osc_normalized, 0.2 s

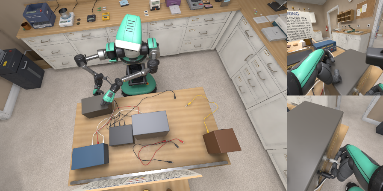R 548 -328 32, 39 31 -86, 11 -95 -29, 1, tips 18 35 106, 18 56 109, 7 46 62, -11 44 56, -22 42 50. L 645 -277 148, 9 -64 -76, -91 25 -32, 16, tips 19 -26 105, 17 -69 108, 6 -43 74, -10 -40 66, -22 -39 60. Base. Camera 1083 74 1110, -43 -1 -90, 10 99 -5

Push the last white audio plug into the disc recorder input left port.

[0.000, 0.000, 0.000, 0.000, 0.000, 0.000, 1.00, 0.000, 0.000, 0.000, 0.000, 0.000, 0.000, 0.000, 0.000, 0.000, 0.000, 0.000, 0.000, -0.001, -0.007, 0.003, -0.001, 0.001, -0.004, 0.000, 0.000, 0.000, 0.48, 0.009, 0.004, 0.001, 0.000, 0.000, 0.000, 0.000, 0.000, 0.000, 0.000, 0.000, 0.000, 0.000, 0.000, 0.000, 0.000, 0.000, 0.000]
